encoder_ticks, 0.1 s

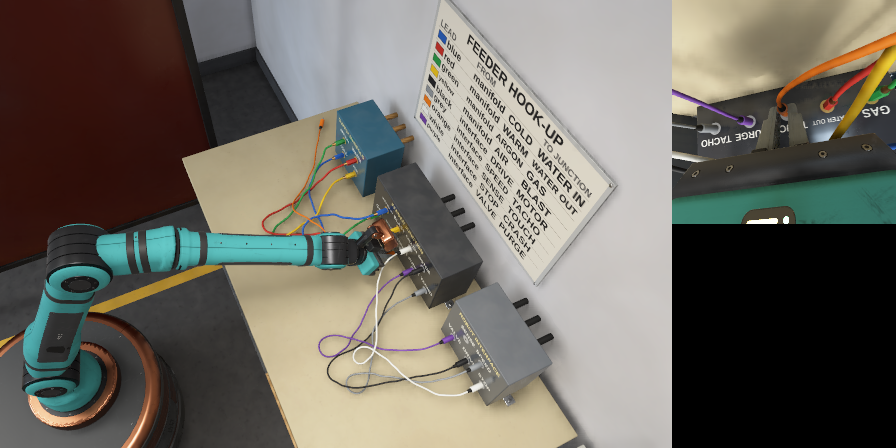R joints 25 22 90 27 20 -33, 946 -372 60, 74 -17 -65, 23 97 0, 12. Camera 374 -826 1352, 34 40 -85, 79 -62 3
2331,2298,3074,2352,2281,1673,12

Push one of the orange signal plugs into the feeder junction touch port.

2331,2301,3069,2345,2286,1680,0
